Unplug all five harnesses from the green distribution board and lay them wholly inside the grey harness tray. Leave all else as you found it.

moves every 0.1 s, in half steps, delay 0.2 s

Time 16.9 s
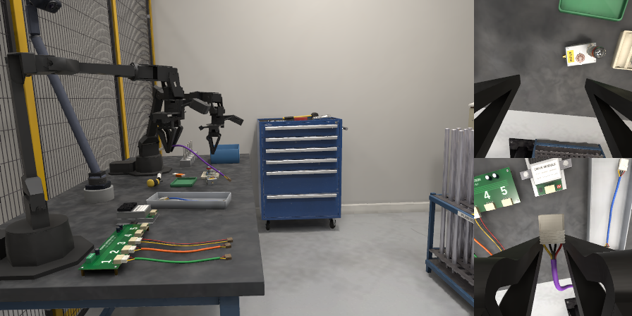C510 R453533498491600500518501598019 L477550586498600502502498600066

R503506611504500497500
R504526593
R501546577
R491572561
R477592547
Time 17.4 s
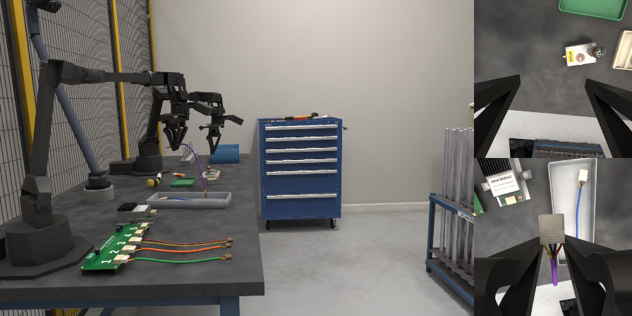C510 R453539520492600500518501598019 L477550586498600502502498600066

R451608530504500499500
R432616519
R425616514502498502500
R429612512
R447602510
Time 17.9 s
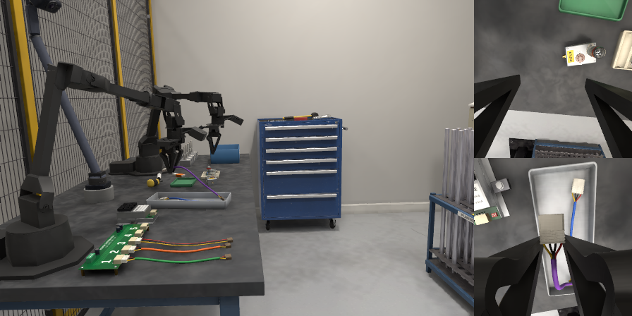C510 R442562525491600501518501598019 L477550586498600502502498600066

R467590506
R484566503
R494544503
R499522504
hold
